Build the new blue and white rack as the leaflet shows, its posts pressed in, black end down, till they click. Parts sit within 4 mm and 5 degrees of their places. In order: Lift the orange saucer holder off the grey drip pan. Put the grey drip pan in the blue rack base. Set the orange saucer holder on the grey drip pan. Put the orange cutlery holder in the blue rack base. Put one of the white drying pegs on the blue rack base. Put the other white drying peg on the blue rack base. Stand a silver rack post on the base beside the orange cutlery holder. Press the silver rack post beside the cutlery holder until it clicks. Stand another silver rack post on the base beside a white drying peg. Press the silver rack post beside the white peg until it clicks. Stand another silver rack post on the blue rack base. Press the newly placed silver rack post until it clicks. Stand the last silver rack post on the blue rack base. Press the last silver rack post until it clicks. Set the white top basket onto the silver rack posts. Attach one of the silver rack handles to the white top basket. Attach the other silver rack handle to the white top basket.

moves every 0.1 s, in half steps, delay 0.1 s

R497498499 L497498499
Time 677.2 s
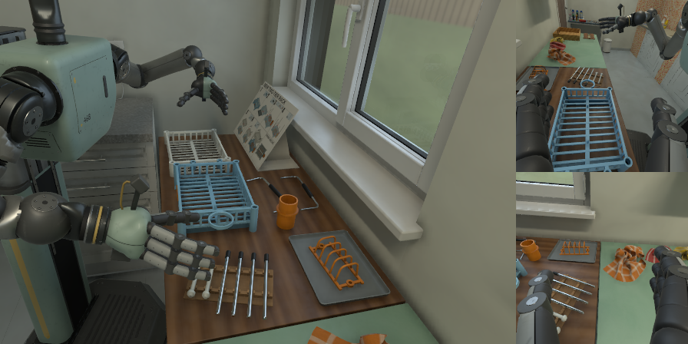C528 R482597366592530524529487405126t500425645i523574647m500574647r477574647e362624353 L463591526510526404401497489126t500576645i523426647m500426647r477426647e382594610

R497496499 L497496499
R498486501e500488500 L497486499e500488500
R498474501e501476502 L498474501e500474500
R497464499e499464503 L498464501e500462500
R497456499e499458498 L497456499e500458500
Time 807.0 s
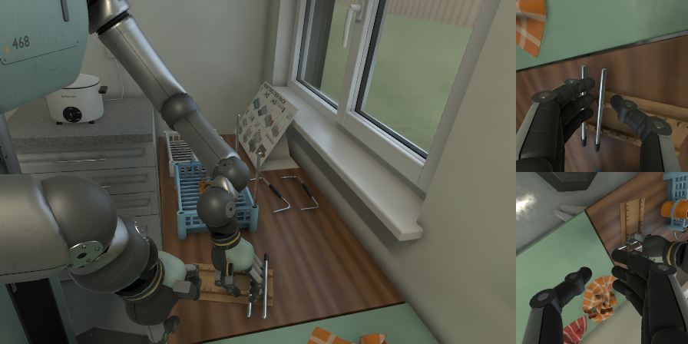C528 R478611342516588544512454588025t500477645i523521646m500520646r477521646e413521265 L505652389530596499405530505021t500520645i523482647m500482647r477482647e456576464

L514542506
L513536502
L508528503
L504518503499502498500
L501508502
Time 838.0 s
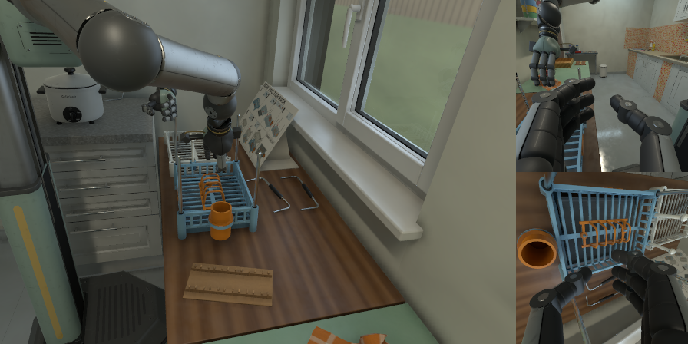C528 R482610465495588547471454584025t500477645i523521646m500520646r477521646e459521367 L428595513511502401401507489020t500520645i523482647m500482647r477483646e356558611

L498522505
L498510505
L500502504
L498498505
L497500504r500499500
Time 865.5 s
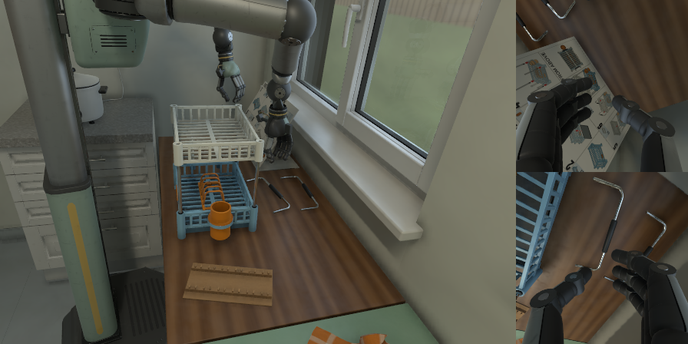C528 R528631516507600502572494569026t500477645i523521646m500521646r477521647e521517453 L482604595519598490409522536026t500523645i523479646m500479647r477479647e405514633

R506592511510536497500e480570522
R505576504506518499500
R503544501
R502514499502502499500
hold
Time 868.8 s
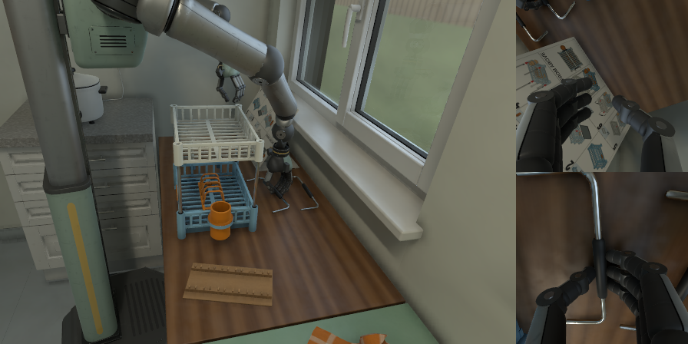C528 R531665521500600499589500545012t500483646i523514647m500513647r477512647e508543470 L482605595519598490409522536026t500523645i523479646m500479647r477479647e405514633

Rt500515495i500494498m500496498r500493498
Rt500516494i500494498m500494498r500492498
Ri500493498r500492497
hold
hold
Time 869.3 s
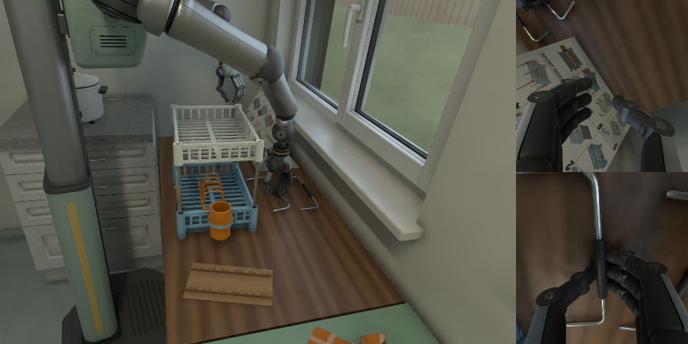C528 R531666521500600499589500545010t500485645i523513647m500513646r477512647e508543470 L482605595519598490409522536026t500523645i523479646m500479647r477479647e405514633

R498474496i500493497
R498444496503498501500e526460477
R504416498513492502500e542440451
R504402498521486505500e544434428
R508392503527482509500e537436415
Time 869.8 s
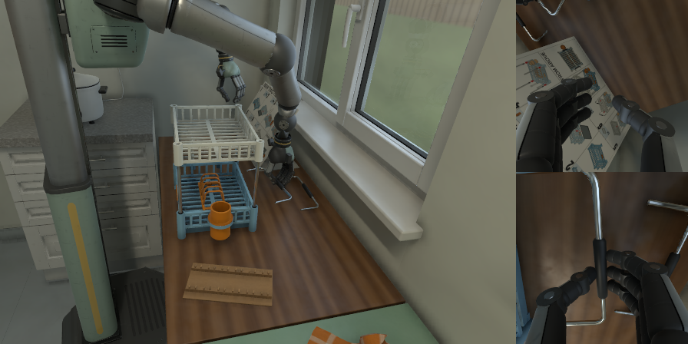C528 R532653521499600505587498548010t500485645i523514647m500513647r477512647e514536464 L482605595519598490409522536026t500523645i523479646m500479647r477479647e405514633

R510388506532480513500e528442420
R513390511534478514500e518448423
R513392516534478514500e510456432
R508396516534478514500e506464443
R504400516536476513500e501468450
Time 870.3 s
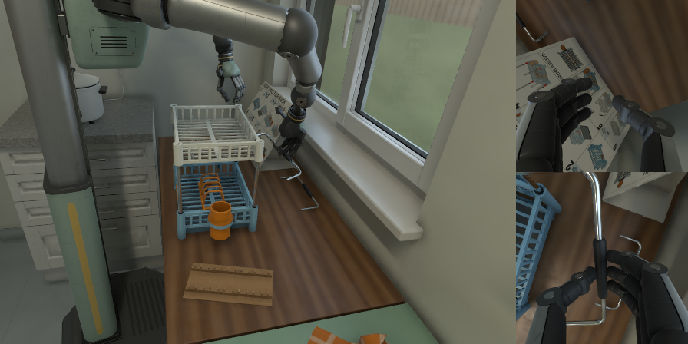C528 R535623525486593533577490563010t500485645i523514647m500513647r477512647e521520441 L482604595519598490409522536026t500523645i523479646m500479647r477479647e405515633

R495406516538476512500e498476454
R486410516537476510500
R471418513538474507500
R460420510540474504500
R443430503541474501500
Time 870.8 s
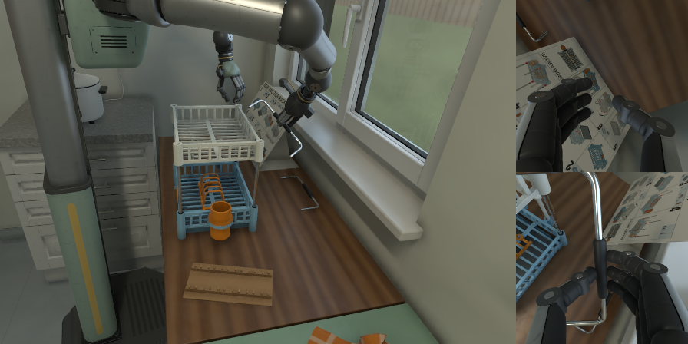C528 R531599530468576557562471573010t500485645i523514647m500513647r477512647e520514427 L482605595519598490409522536026t500523645i523479646m500479647r477479647e405514633

R427438498543472496500
R411448490545472490500
R404452484545472488500e476512436
R400454480547470487500e474508441
R404450480545472486500e476508449
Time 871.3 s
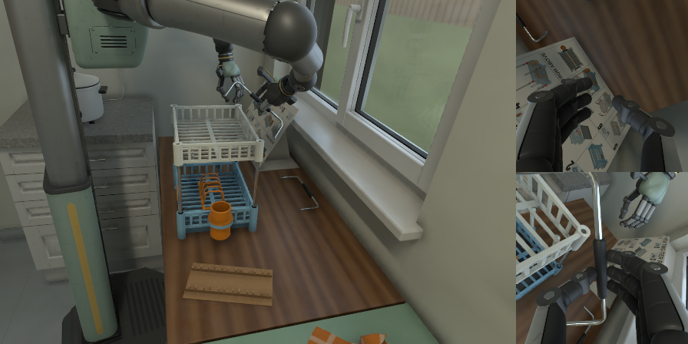C528 R510583529456552573540438568010t500485645i523514647m500513647r477512647e515516409 L482604594519598490409522536026t500523645i523479646m500479647r477479647e405514633

R422448484537476490500e481508463
R444448491530480493500e489502479
R469466496517488498500t500513495i500492497m500493497
hold
R498498501501498502500
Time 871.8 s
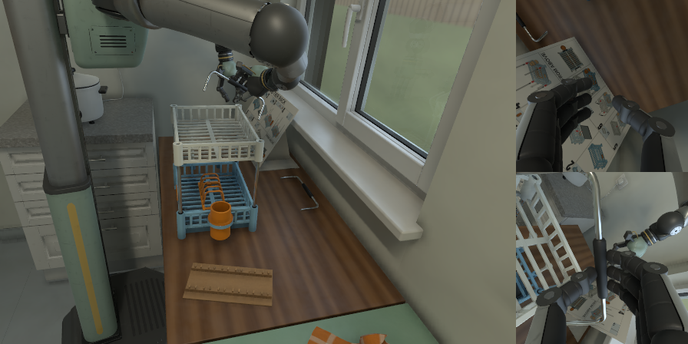C528 R494572526447536577524420555010t500485645i523513647m500513646r477512647e510517400 L482604594519598490409522536026t500523645i523479646m500479647r477479647e405514633

hold
hold
hold
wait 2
R496500500
hold
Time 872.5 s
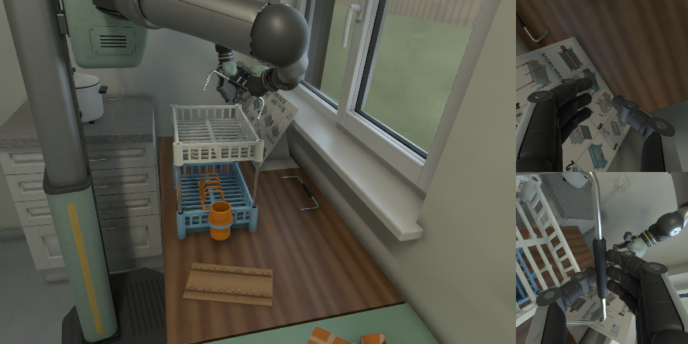C528 R494572526446536576524420555010t500485645i523513647m500513646r477512647e510517400 L482604594519598490409522536026t500523645i523479646m500479647r477479647e405514633

hold
hold
B500499497
B501494487
B501488473
B502482459
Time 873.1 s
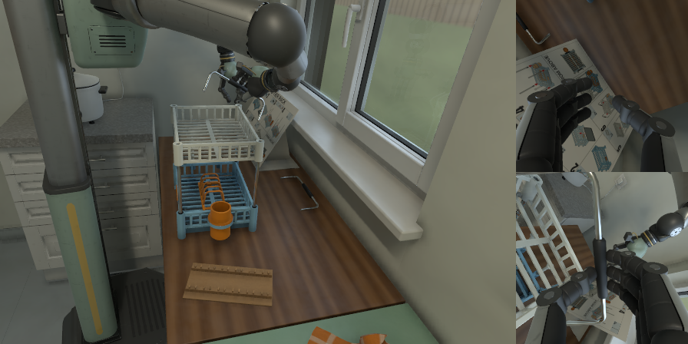C528 R495572524448536577525420554010t500485645i523513647m500513646r477512647e510517398 L485605592519597489411522539026t500523645i523479646m500479647r477479647e408514632

B502477447
B502472438
B501469431
B502468427
R493496499 B502468426
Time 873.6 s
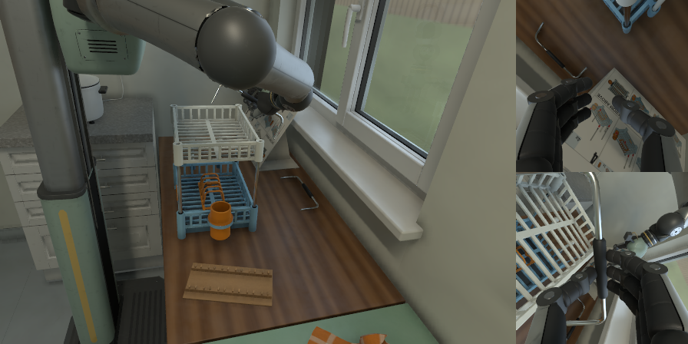C528 R507573487466536587537420547010t500485645i523513647m500513646r477512647e494517365 L513605555516598485421522558026t500523645i523479646m500479647r477479647e443514615

B502469427
B501471433
B501474440
B501478451
R497498506499500498500 B501483462
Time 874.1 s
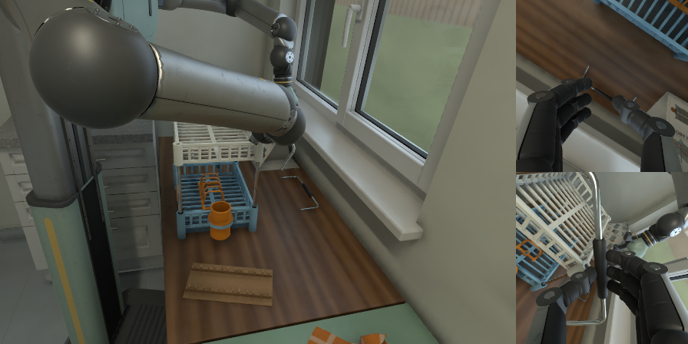C528 R510572444489536593547420536010t500485645i523513647m500513646r477512647e466517328 L532604509512598482438521575026t500523645i523479646m500479647r477479647e480514583

B501490476
hold
hold
hold
hold
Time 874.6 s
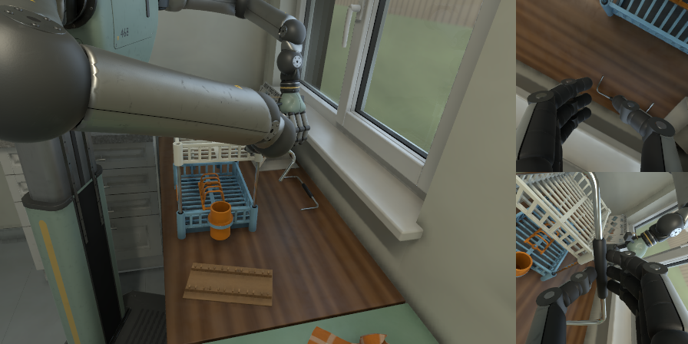C528 R509572435495536593549419534010t500485645i523513647m500513646r477512647e456517319 L535605498511598481442522579026t500523645i523479646m500479647r477479647e490514572

hold
hold
R476494515507494492500
R452490538515488481500
R438486555524484472500
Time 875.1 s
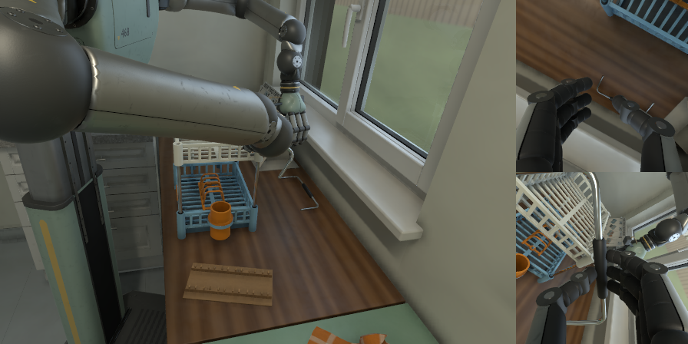C528 R506572437493533594544416532010t500485645i523513647m500513646r477512647e456517319 L535604498511598481443522579026t500523645i523479646m500479647r477479647e490514572

R436482558527480466500
R432476560531478464500
R434474559531478464500e527522522
R443484547525480469500e527520522
R457498529520484478500e518522518
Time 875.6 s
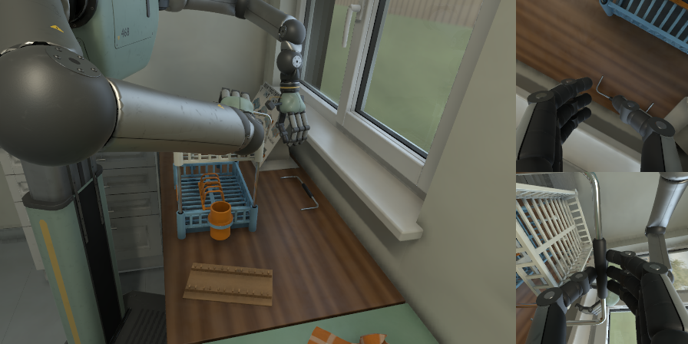C528 R489566453482512598510402514010t500485645i523513647m500513646r477512647e458524322 L535604498511598481443522579026t500523645i523479646m500479647r477479647e490514572

R472520515515490485500
R484538504509494491500
R493530499504496495500
hold
R497500499
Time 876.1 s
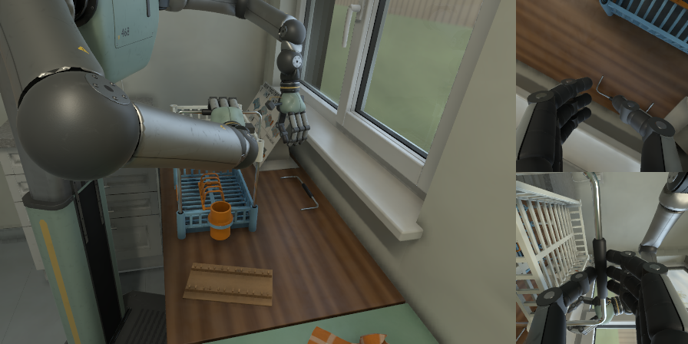C528 R484572456476505597499400505010t500485645i523513647m500513646r477512647e462530326 L535604498511598481443522579026t500523645i523479646m500479647r477479647e490514572

hold
hold
R500502500498502496500
R503506501499502494500
R503510501
R498512501
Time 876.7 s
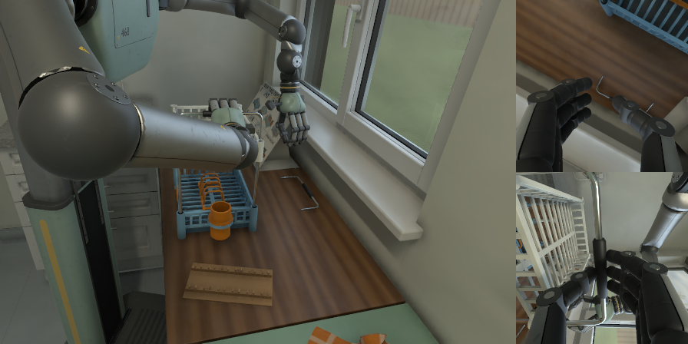C528 R484573456477506597497400505010t500485645i523513647m500513646r477512647e462530326 L535604498511598481443522579026t500523645i523479646m500479647r477479647e490514572

R498512501
R498514501
R496518502
R496520505
R496520505
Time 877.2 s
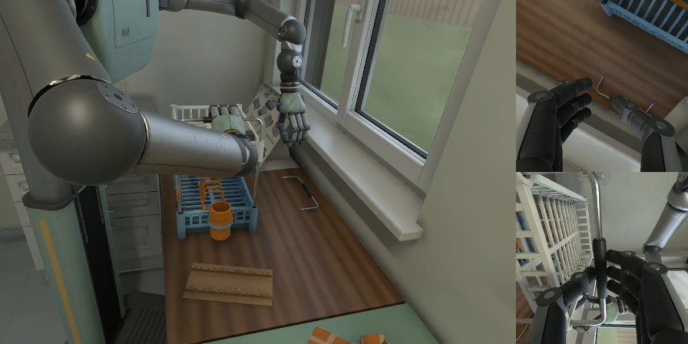C528 R484577456477506597497400505010t500485645i523513647m500513646r477512647e463532327 L535604498511598481443522579026t500523645i523479646m500479647r477479647e490514572

R496518502
R497512499
R497506499
R497504499
hold
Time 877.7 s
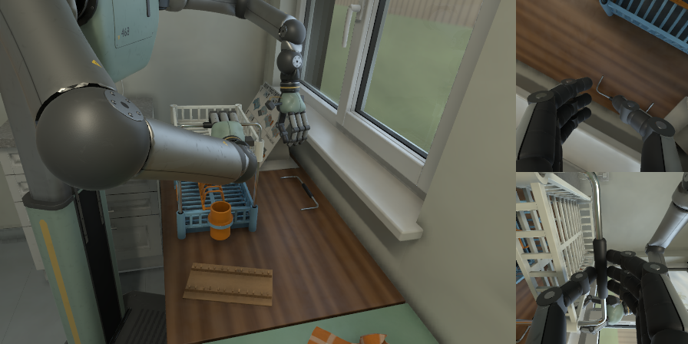C528 R484581457477506597496400505010t500485645i523514647m500513646r477513647e463534329 L535604498511598481443522579026t500523645i523479646m500479647r477479647e490514572

Rt500511496i500491497m500492497r500491497
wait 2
R496502500
R496502502t500508497i500493497m500494498r500492497
Rt500503499i500498499m500498499r500497499
Rt500499500i500501500m500501500r500501500
hold
Rt500499500i500501500m500501500r500501500
Rt500499500
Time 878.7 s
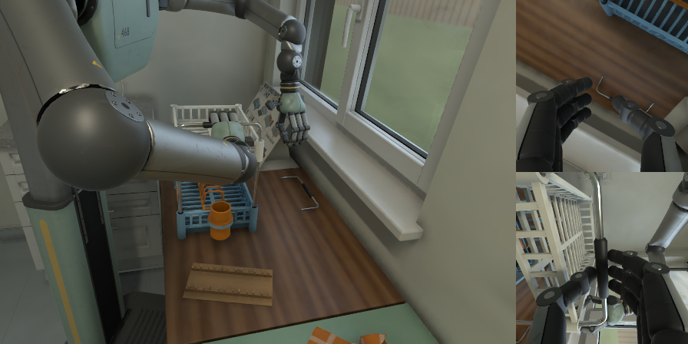C528 R484581457477506597497400505013t500484645i523516647m500516647r477515648e463535329 L535605498511598481443522579026t500523645i523479646m500479647r477479647e490514572

Rt500496500i500502500m500502500r500502500
Rt500493500i500506499m500506499r500508499
Ri500508499m500509499r500509498
Rt500495500i500505500m500506500r500506499
Ri500502500m500502500
Ri500499500r500499500
